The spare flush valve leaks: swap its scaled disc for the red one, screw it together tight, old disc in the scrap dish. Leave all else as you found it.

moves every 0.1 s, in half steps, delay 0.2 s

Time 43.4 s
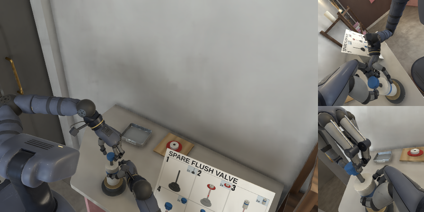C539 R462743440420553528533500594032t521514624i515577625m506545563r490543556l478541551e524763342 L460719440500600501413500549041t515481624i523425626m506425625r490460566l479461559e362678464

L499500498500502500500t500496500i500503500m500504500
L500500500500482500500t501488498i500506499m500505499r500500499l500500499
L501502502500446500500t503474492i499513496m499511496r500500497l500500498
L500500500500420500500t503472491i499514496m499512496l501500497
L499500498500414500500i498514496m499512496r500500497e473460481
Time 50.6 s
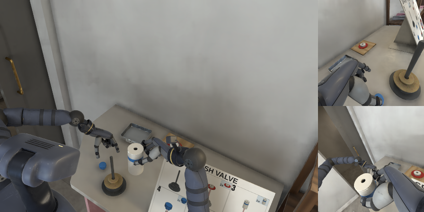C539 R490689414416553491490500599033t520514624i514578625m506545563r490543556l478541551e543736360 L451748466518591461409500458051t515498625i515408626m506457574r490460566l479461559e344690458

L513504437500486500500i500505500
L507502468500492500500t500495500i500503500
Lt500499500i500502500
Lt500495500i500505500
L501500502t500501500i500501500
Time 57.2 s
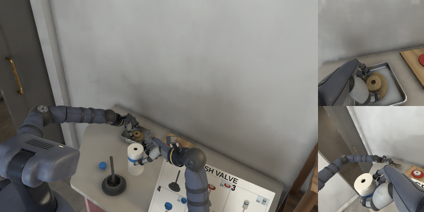C539 R490689414416553491490500599033t520514624i514578625m506545563r490543556l478541551e543736360 L480765520540591486467500405033t514486624i515422625m506455563r490459556l478459551e385695470

Lm500499504r500500502l500500503
Lm500499503r500500502l500500502
Lr500500502l500500502
Lr500500502
Lr500500502
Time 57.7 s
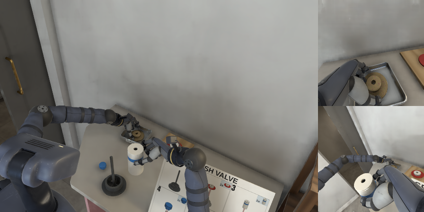C539 R490689414416553491490500599033t520514624i514578625m506545563r490543556l478541551e543736360 L480765520540591486467500405046t515495624i515412625m506457574r490460563l478460558e384695470

L500498500r500500502
L498492501
L494484502
L490478503
L489474504e487482498
L484470503e485478499
L488466502t500496500i500504500
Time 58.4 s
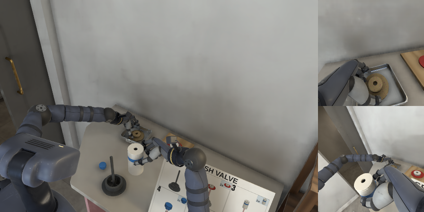C539 R490689414416553491490500599033t520514624i514578625m506545563r490543556l478541551e543736360 L479762521540591486467500405046t515495624i515412625m506457574r490460566l478460559e383694470

L522468491500504500500t500495500i500505500
L563474475501508502500
L589490465501508502500t501498500i501502500
L600502463500506500500t501493500i501508500m500500499r500500499l501500499e583498496
L599504461500504500500t500498500i500503500m499500500r500500501l501500500
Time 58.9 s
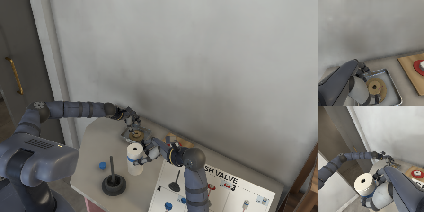C539 R489689414416553491490500599033t520514624i514578625m506545563r490543556l478541551e543736359 L483754519539591485465500406040t515491624i515416625m506457574r490460566l478460559e385690469

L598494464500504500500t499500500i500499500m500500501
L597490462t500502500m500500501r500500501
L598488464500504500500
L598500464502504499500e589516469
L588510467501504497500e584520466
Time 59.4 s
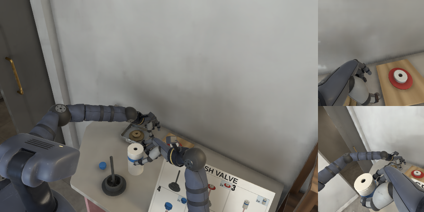C539 R490689414416553491490500599033t520514624i514578625m506545563r490543556l478541551e543736360 L510753509538591483460500408037t515489624i515418625m506457574r490460566l479460559e408691466

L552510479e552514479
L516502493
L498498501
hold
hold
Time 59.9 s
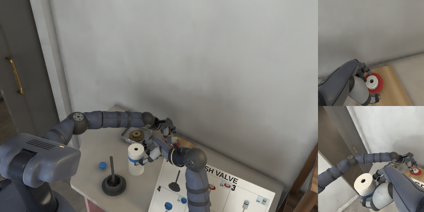C539 R490689414416553491490500599033t520514624i514578625m506545563r490543556l478541551e543736360 L528754502538591482458500409037t515489624i515417625m506457574r490460566l479460559e424695460

hold
L489498537
L476498569501500502500
L481500552
L495500518
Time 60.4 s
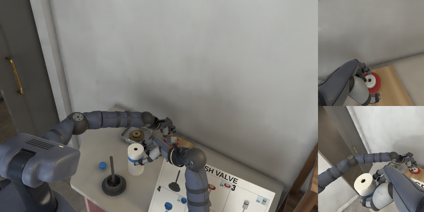C539 R490689414416553491490500599033t520514624i514578625m506545563r490543556l478541551e543736360 L527754505539591482458500409037t515489624i515417625m506457574r490460566l479460559e424696460

L500500500
hold
hold
hold
hold
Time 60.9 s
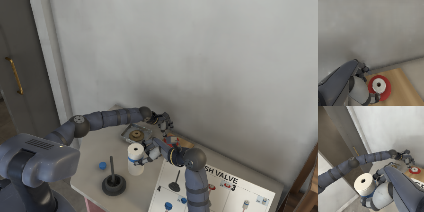C539 R490689414416553491490500599033t520514624i514578625m506545563r490543556l478541551e543736360 L524754511538591482458500409037t515489624i515417625m506457574r490460566l479460559e426698459

L506516498499500498500
L511530494
L514536491
L513532494t500495500i500504500
L511524494t500489500i500512500
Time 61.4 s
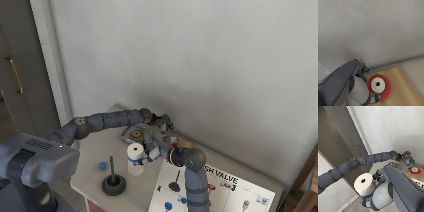C539 R490689414416553491490500599033t520514624i514578625m506545563r490543556l478541551e543736360 L525757511538591482458500409037t515489624i515417625m506457574r490460566l479460559e427701458

L505516496t500495500i500505500m500500499r500500499
L502506499i500502500m500499500
Lt500499500i500504500
Lt500491499i501511499m500500498r500500498l500500499
Lt501484497i502517497m500500497r500500497l500500497
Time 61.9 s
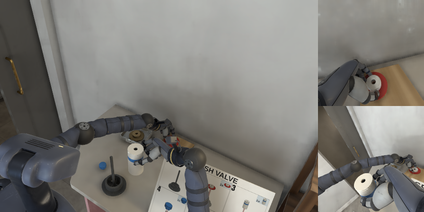C539 R490689414416553491490500599033t520514624i514578625m506545563r490543556l478541551e543736360 L528763510538591482458500409028t515483625i515423626m506456574r490460566l479460559e430705456

L500496500t501483497i502517496m500500497
L500490500t501481496i502518495m500500497r500500497
L500482500i501518496m500500497r500500497l500500498
L500474500m500500497l501499498
L499464498m500500497r500500497l501499498
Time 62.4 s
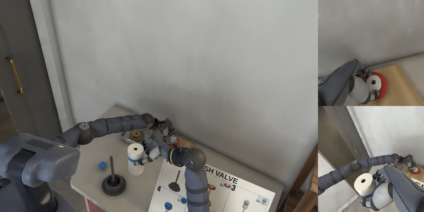C539 R490689414416553491490500599033t520514624i514578625m506545563r490543556l478541551e543736360 L528762510538591482458500409025t515482624i516427625m506456571r490460563l479460556e430704456

L496456495500502500500m500500497l500499498
L477444480500512500500m500500497r500499497l500500498e449452531
L453436459499524503500e417442544
L435438443499526503500m500500497r500499498l500499498e398442542
L428444435499522503500e397446532
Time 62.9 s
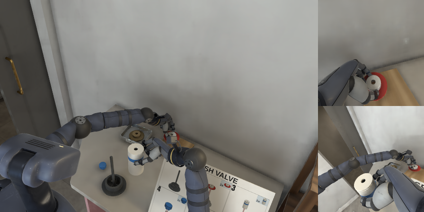C539 R490689414416553491490500599033t520514624i514578625m506545563r490543556l478541551e543736360 L526752508538591481455500411025t515481624i514426625m506456566r490460559l479459553e425697460

L426450429499518503500e400452522
L428450429498518501500m500499499r499499499e404460515
L428450429498516501500e408464507
L426452429498514501500e414468501
L426452429499514503500r500498499e417472496
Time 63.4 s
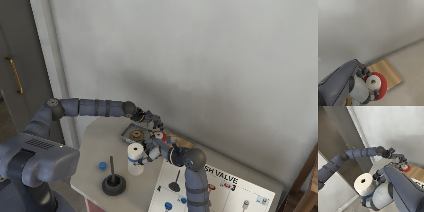C539 R490689414416553491490500599033t520514624i514578625m506545563r490543556l478541551e543736360 L509738493532591475440500420025t515481624i514426625m506456563r490459557l478458551e398683468

L428450429499514503500e422476492
L430450428498514501500e427478488
L432450427498514501500e424482485
L432452426498514501500e429486483
L429456424498514501500e430486479
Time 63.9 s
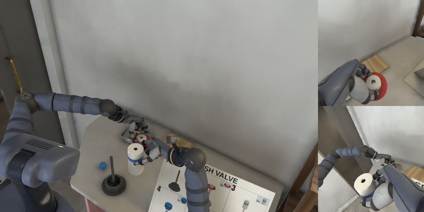C539 R490689414416553491490500599033t520514624i514578625m506545563r490543556l478541551e543736360 L487724472529591471429500429025t515481624i514426625m506455563r490457556l478458551e375675466

L431460424498514501500
L430466422498514501500
L432484421497518499500
L440502427499520498500
L464508455499514498500
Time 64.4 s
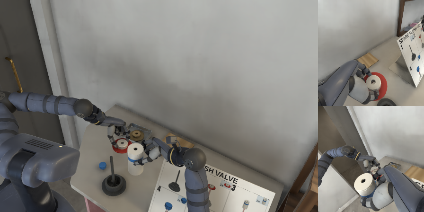C539 R490689414416553491490500599033t520514624i514578625m506545563r490543556l478541551e543736360 L468712451525591467421499438025t515481624i514426625m506455563r490457556l478458551e356673461

L489504485
hold
hold
L502508499499502503500
L502516499
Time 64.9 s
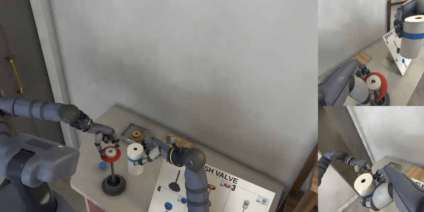C539 R490689414416553491490500599033t520514624i514578625m506545563r490543556l478541551e543736360 L460713441524591465416501446025t515481624i514426625m506455563r490457556l478458551e348676458

L500520500
R499500503500502500500 L500522500e500502500
R485506518497516497500 L500526500e500502500
R466512536494530494500 L499534498
R449506557496534493500 L497548499
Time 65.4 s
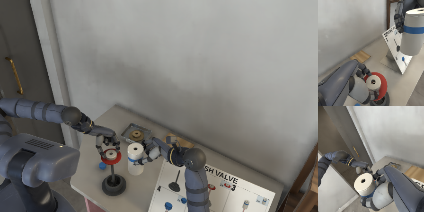C539 R490689415416553492490500600033t520514624i514578625m506545563r490543556l478541551e543736360 L460717441522591464415499447025t515481624i514426625m506455563r490457556l478458551e349677459

R435496572499532496500e479478553 L498562501t500483497i503519496
R427502574500528500500e467488559 L498574501
R423516567503526501500e460504551 L498580501
R427542553506526504500 L499580498
R436558536508524506500 L501576497500498500500
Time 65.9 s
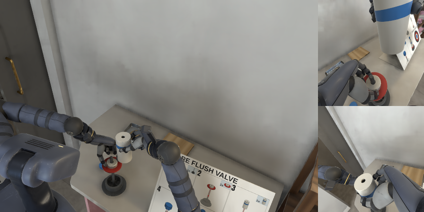C539 R476690431418556513518503598033t520514624i514578625m506545563r490543556l478541551e539732369 L460732441522591464415499447025t514481624i515427625m506455563r490457556l478458551e349682460

R461540517506514504500 L499570498
R487514504503506501500 L499560498t502482496i502518496
L500544500
L500530500e503510503
L500520500e505504503
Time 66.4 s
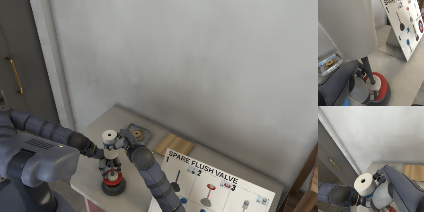C539 R463700440420553528533500594033t520514624i514578625m506545563r490543556l478541551e531739373 L460752441522591464416499446025t513481624i515427625m506455563r490457556l478458551e351691462

L500512500t502486498i502514497
L500506500t501495499i501505499
Lt500501500i500499500
Lt500502500i500498500
Lt500503500i500497500
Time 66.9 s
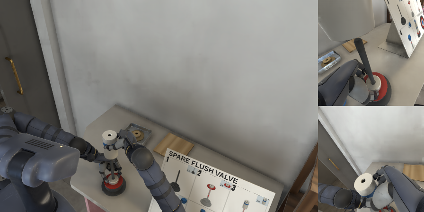C539 R463700440420553528534500594033t520514624i514578625m506545563r490543556l478541551e531739372 L460757441522591464416499446026t514482624i515427625m506455563r490457556l478458551e352693463

Lt500504500i500496500
Lt501511500i500488500m500501505r500502504l501502502
Li500488500m500502507l501503503
Lm500501508r500502507l500502505
Lm500500506r500500504
Lm500500505r500500503l500500502
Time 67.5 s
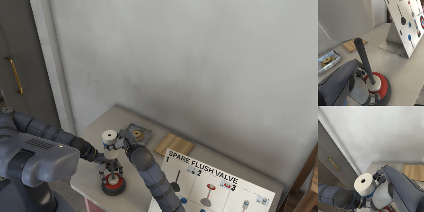C539 R463700440420553528533500594033t520514624i514578625m506545563r490543556l478541551e531739372 L460757441522591464416499446042t514492624i515414626m506456567r490459559l479460553e352693463

Lr500500502l501500502
Lr500500502
Lr500500502l500500502
Lr500500502l500500502
L498498501
L497492503r500501501
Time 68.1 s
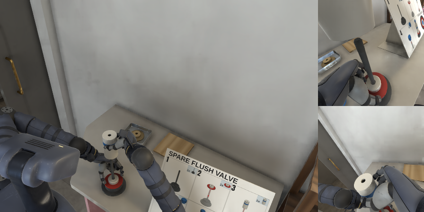C539 R463700440420553528533500594033t520514624i514578625m506545563r490543556l478541551e531739372 L460757441522591464416499446046t515495624i515411626m506457574r490459565l479461558e352693463

L494484508
L489478518
L483474526
L481468531
L479468532
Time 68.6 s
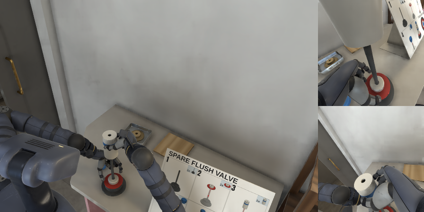C539 R463700440420553528533500594033t520514624i514578625m506545563r490543556l478541551e531739372 L458754444522591464416499446046t515495624i515411626m506457574r490460566l479461559e350691461

L485478520
L496492506
hold
hold
hold
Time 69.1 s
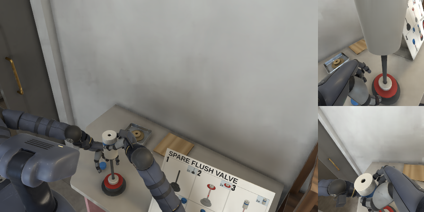C539 R462700440420553528533500594033t520514624i514578625m506545563r490543556l478541551e531739372 L455748449522591464416499446046t515495624i515411625m506457574r490460566l479461559e344689458

Lt500502500i501498500m500500504
Lt500507501i503492501m499495523
Lt500513500i506487500m498472544
Lt500514498i506489499m499448544
Lt501510498i506492498m500447527
Li503496499m502461508
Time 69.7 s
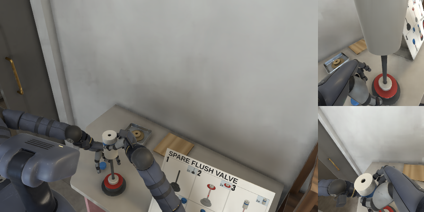C539 R463700440420553528533500594033t520514624i514578625m506545563r490543556l478541551e531739372 L455748449522591464416499446060t515502625i518403626m505452598r490460566l479461559e344689458

Lm502482501
hold
hold
R499526498 L488504514513500508500t500489502i500507501m500507500
R499554496 L474510531526500517500t500484502i500512501m500511500
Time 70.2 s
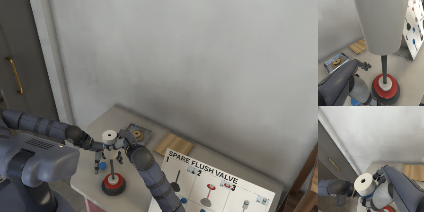C539 R463700440420553528533500594033t520514624i514578625m506545563r490543556l478541551e531739372 L455748449522591464416499446096t515512623i523395625m506395626r490460566l479461559e344689458

R499574496e490556449 L466518545532500521500t499485501i500512501m500511500
R499584498e485558442 L460524553534500520500t499490500i500506499m500511500
R499584498e488552439 L466524549534500520500t500491499i500507499m500512500
R499578498e490542442 L474520538530502520500t500488500i500509500m500512500
R500562500 L487512519519502513500t500495500i500510500m500512500
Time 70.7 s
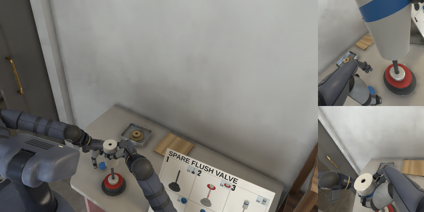C539 R462715440420553528533500594033t520514624i514578625m506545563r490543556l478541551e529750362 L447752459509598485416500446073t515496625i523408626m506407626r490460566l479461559e343688457

R502544499 Lt500496500i500510500m500505500
R500532500 Lt500498500i500503500m500504500
R500524500 Li500504500
R500528500 Lt500500499i500501500
R500532500 Lt500494499i500505499m500504499r500500499l500500499
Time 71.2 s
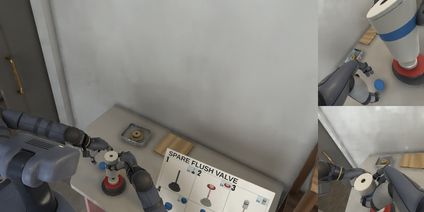C539 R462729440420553528533500594033t520514624i514578625m506545563r490543556l478541551e527757351 L444755465500600500416500447051t515487625i523421626m506421626r490460566l479461559e344688458

R500536500 Lt500497499i500502499m500502499r499500500l501500500
R500536500 Lt500499501i501500500m500500499r500500501
R500530500 Lm500498500r500500501l500500501
R500522500 Li500499500
R502520499498500501500
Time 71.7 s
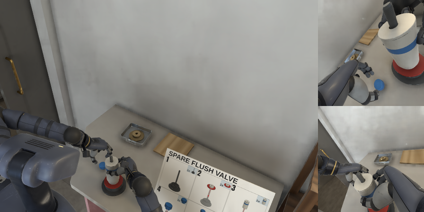C539 R462739440420553528533500594033t520514624i514578625m506545563r490543556l478541551e526760345 L444755465500600500416500446043t515482624i523424625m506424625r490460566l479461559e344688458

R500518500t497519497i502481497
R500504500
Lt500500499
hold
hold
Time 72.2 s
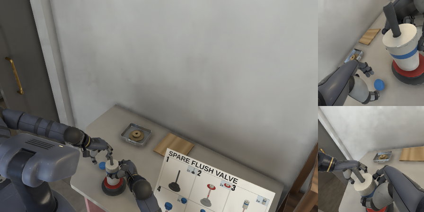C539 R462743440420553528533500594033t519514624i514578625m506545563r490543556l478541551e526761343 L444755465500600500416500446046t515483625i523423625m506422625r490460566l478461560e344688458

L500518500
Rt501519497 L499534498e510504505
L499538498e508506506
L500534500t500496500i500504500m500503500
L500528500t500489500i500511500m500511500
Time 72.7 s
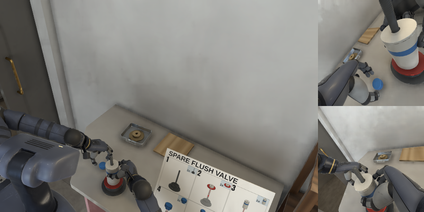C539 R462743440420553528533500594033t519514624i515579626m506545563r490543556l478541551e526761343 L443759465500600500416500446046t515483624i523423625m506422625r490460566l478461560e345688459

L500518500t500489500i500511500m500511500
L500508500t500499500i500499500m499500500
Lt501495499i500501499m500500499r500500498l501500499
Lt501489498i499503499m500502499r500500497l501500497
Lt501484496i499509498m500508498r500500497
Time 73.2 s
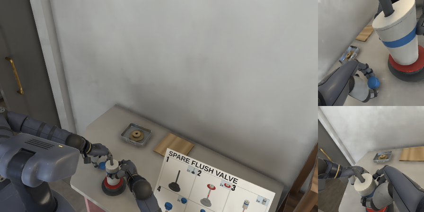C539 R462743440420553528533500594033t519514624i515579626m506545563r490543556l478541551e526761342 L444765465500600500416500447030t515476624i524431625m506431625r490460566l478461560e346691460

L500496500t501487497r500500497l501500497
L500490500t501487496i499509498m500508498r500500497l501500497
L500482500r500500497
L499474498r500500497l500500498
L499466498t501486496r500500497l500500498
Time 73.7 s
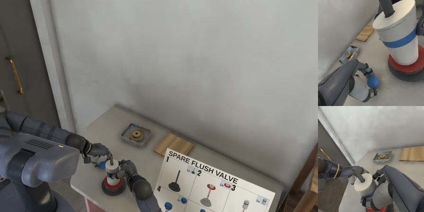C539 R462743440420553528533500594033t520514624i515579626m506545563r490543556l478541551e526761342 L443764465500600500416500446026t515473624i523431625m506431625r490460562l479461556e346690459

L502456499500498500500
L505442496501484502500m500506498r500499498l500499498
L510428492499472503500e519464506
R500500500 L520416485499468503500e533452512
Rt502519497 L524410477499466503500m500507498r500499499l500499499e549448514
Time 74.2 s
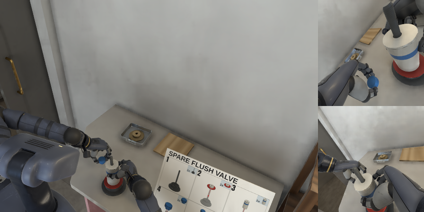C539 R462743440420553528533500594033t520514624i515579626m506545563r490543556l478541551e526761342 L444754464500600500418500442026t515473623i523432625m506432625r490460558l479461553e345687459

L526408470499468503500e552442512
L525410467499470503500e557436507
L527412460499470503500r499499499l500499499e562432503
L529416453498470501500e568430497
L533422445500470500500e577426492
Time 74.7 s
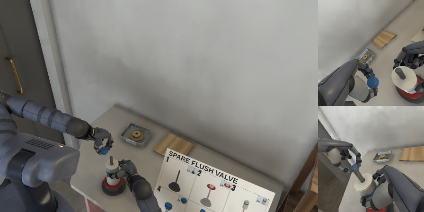C539 R462743440420553528533500594033t521514624i515578626m506545563r490543556l478541551e526761343 L449732459499600499437498422026t515473623i523432625m506432625r490459557l478459551e357672461

L535434440503470501500e585426485
L534464443504468501500e591438483
L531494452504468499500e587456482
L519504475501480497500
hold
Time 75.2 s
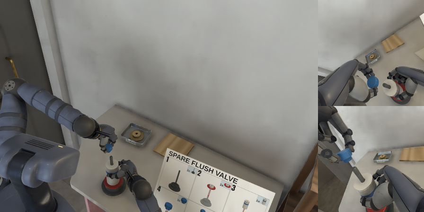C539 R462743440420553528533500594033t521514624i515578626m506545563r490543556l478541551e526761343 L458711443499600500465499406026t515473623i523432625m506432625r490458556l478458551e379653458

L498500501
hold
hold
hold
R500506500t500524495i502477495 L501508502t502482495i499510498m499509497r500499500
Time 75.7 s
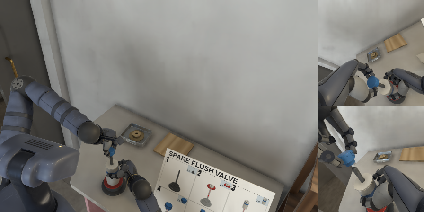C539 R462743440420553528533500594033t521514624i515578626m506545563r490543556l478541551e526761343 L460712440500600500474500404026t515473623i523432625m506432625r490458556l478458551e385650457

R500510500t501538489i505464489m500500501r500500501l500500501 L499514503t502474491i499514496m499512495
Rt502545484i507456483 L498518501m499513495
R500508500t501546484m501500500 L500520500
Ri506456483m500500499r500500499 L501522502t503476492i498513497m500512496
Rt500543485i507458485l500500499 L501520502t503478493i498511497m500511496
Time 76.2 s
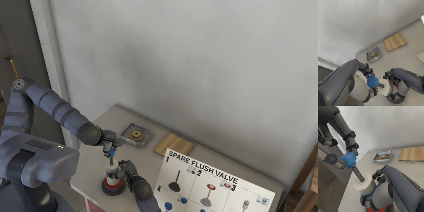C539 R462743440420552529533499594032t522515624i515578625m506545564r490543557l478541551e526762342 L460714440500600500474500404025t515472623i524432625m506432624r490457556l478458551e386652457

Rt500537489i506463489 L500518500t502480495i498510498m500509497
Rt499531492i505469492 L500514500500506500500t502484496i498509498m500508498
Rt498526494i504474494 L501508502498540501500t501486496i499507498m500506498
Rt497524495i500476495 L500504500498578501500t501489498i499506499m501505499r500499499e419538516
Rt498523495e493504498 L496504501500596500500t501492498i499504499m501504499
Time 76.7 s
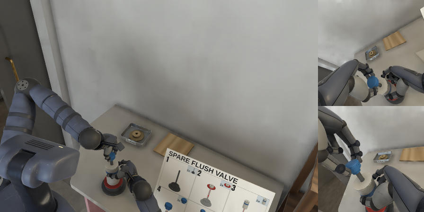C539 R462743440420552529533499594032t523515624i517578626m506545563r490543556l478541551e526762342 L460719440500600500472500404026t515473624i524432625m505432624r490457556l478458551e387654459

Rt498525495i502475495 L496504501500598500500t501491498i499505499
Rt499528494i503473494 L498504501498596501500t500491498
Rt499534491i504467491 L498504501498592501500t499489497i499507498m500505498
Rt500537490i505465490 L498504501499588498500t500487497m500506498e456544500
L498504501499588498500i499508498
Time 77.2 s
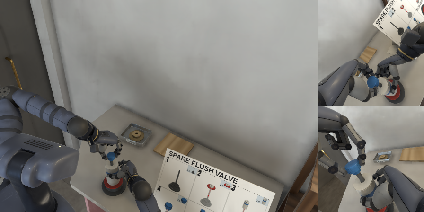C539 R462743440420552529533499594032t521514624i515578625m506545563r490543556l478541551e525762342 L460719440499600500411499455027t516473624i524432625m506432625r490457556l478458550e364667462

Ri504465490 L499504503498588501500t501484496i499509498m500508498e501562516
Rt499538489i502462488 L499504503498590501500t501483495e523574524
Rt499541487i503460486 L499504503498594501500
Rt500539488i505463488 L499504503498598501500t501484495
Rt500536490i505466490 L501502502498582501500t500491498i499505499m500505499
